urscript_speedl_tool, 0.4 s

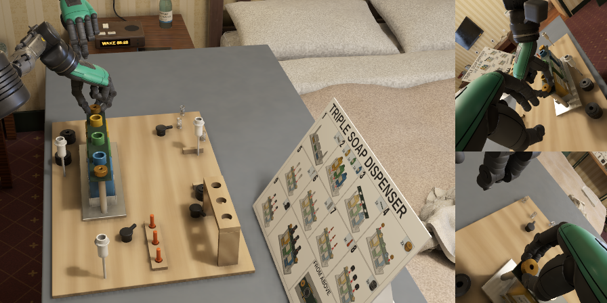R -276 775 1295, 0 100 1, 85 -1 53, 15, tips 11 32 123, 25 59 124, 7 65 125, -10 43 56, -22 42 51. L -323 699 1416, 18 95 -25, -35 30 89, 28, tips 15 -25 124, 24 -68 125, 7 -68 125, -10 -40 66, -21 -39 60. Base. Camera 902, 2 56 82, 100 -4 0

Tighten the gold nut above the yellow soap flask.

speedl(in_tool([0.001, -0.001, 0.000, 0.00, 0.01, 0.18]), a=5) # right
rq_move(254) # right
set_thumb([0.004, 0.000, 0.000]) # right
set_index([-0.001, 0.002, 0.002]) # right
set_middle([0.000, 0.000, 0.000]) # right
set_ring([0.000, 0.000, 0.000]) # right
set_little([0.000, 0.000, 0.000]) # right
speedl(in_tool([0.000, 0.000, 0.000, 0.00, 0.00, 0.00]), a=5) # left
rq_move(181) # left
set_thumb([0.000, 0.000, 0.000]) # left
set_index([0.000, 0.000, 0.000]) # left
set_middle([0.000, 0.000, 0.000]) # left
set_ring([0.000, 0.000, 0.000]) # left
set_little([0.000, 0.000, 0.000]) # left
set_base([0.000, 0.000, 0.000])
